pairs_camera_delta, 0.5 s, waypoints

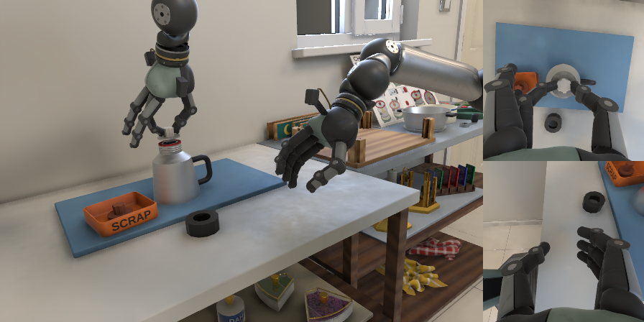R 105 30 597, -58 79 -20, -57 -22 79, 44, tips 0 -32 145, 23 30 147, 0 30 147, -23 30 147. L -153 -68 701, -18 78 60, 82 -22 53, 15, tips 0 18 143, 23 -78 145, 0 -14 145, -23 -78 145. Base. Camera 293, -8 -95 -29

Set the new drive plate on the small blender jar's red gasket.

R: position x=+0 y=+0 z=+0 rotation rx=+0.1 ry=+0.0 rz=+0.0 grip=+1 thumb thumb_x=+0 thumb_y=+1 thumb_z=+0 index index_x=+0 index_y=+0 index_z=+0 middle middle_x=+0 middle_y=+0 middle_z=+0 ring ring_x=+0 ring_y=+0 ring_z=+0 | L: position x=+1 y=+10 z=+3 rotation rx=-0.2 ry=-0.7 rz=-0.3 grip=-15 thumb thumb_x=+0 thumb_y=-29 thumb_z=-16 index index_x=+0 index_y=+0 index_z=+0 middle middle_x=+0 middle_y=+41 middle_z=-27 ring ring_x=+0 ring_y=+0 ring_z=+0 | base forward=+0 left=+0 turn_left=+0.0
